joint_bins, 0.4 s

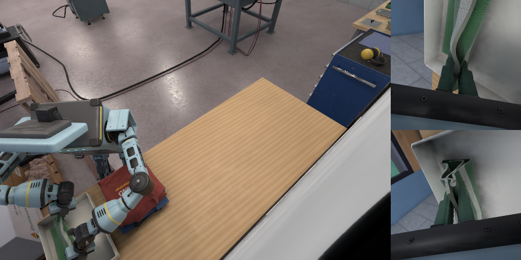R joints 130 11 -116 117 -105 97 72, 440 -105 104, 40 -45 -80, -42 68 -59, 9. L joints 112 27 -96 84 78 -45 -85, 644 39 100, 40 -45 -80, -42 69 -60, 9. Torso joints 408. Base. Camera 752 626 1207, -60 2 -80, 7 100 -3

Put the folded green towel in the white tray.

118 111 125 122 125 132 143 12 121 141 125 143 114 137 135 12 128 128 128 128
